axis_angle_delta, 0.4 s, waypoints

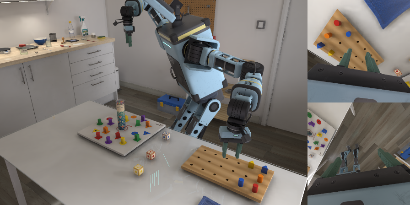R 361 -237 425, 0 0 -100, 0 -100 0, 110. L 115 781 153, 2 -2 -100, 95 -30 3, 42. Base. Camera 615 1527 778, -21 -88 -42, -97 24 -1

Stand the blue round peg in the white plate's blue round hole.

right position: 0.0 0.0 0.0
left position: -3.9 3.7 -5.3; rotation: 0.64 0.14 -0.76 0.9
base: 0.0 0.0 0.0
